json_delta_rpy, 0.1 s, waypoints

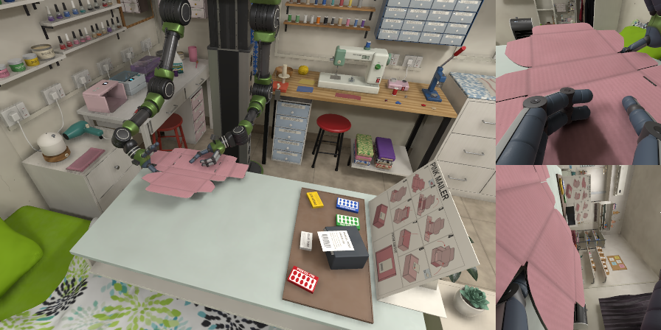R 691 -90 399, 31 95 3, -1 -2 100, 126, tips 0 -59 149, 12 104 128, -12 104 128. L 564 42 335, 92 -31 -25, -35 -93 -13, 44, tips 0 69 145, 12 8 133, -12 8 133. Base. Camera 1513 447 1156, -76 -15 -63, -21 98 2

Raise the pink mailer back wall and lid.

{"right": {"position": {"x": 0.6, "y": 0.7, "z": -0.3}, "rotation": {"roll": -0.6, "pitch": 0.4, "yaw": -0.2}, "thumb": {"thumb_x": 0.0, "thumb_y": -8.7, "thumb_z": -8.6}, "index": {"index_x": 0.0, "index_y": 0.2, "index_z": 0.3}, "middle": {"middle_x": 0.0, "middle_y": 0.2, "middle_z": 0.3}}, "left": {"position": {"x": -0.3, "y": -0.1, "z": -5.7}, "rotation": {"roll": 0.6, "pitch": 0.3, "yaw": 0.1}, "grip": 0.34, "thumb": {"thumb_x": 0.0, "thumb_y": -1.0, "thumb_z": 0.0}, "index": {"index_x": 0.0, "index_y": 0.2, "index_z": -0.2}, "middle": {"middle_x": 0.0, "middle_y": 0.1, "middle_z": 0.4}}, "base": {"forward": -0.2, "left": 0.0, "turn_left": 0.0}}
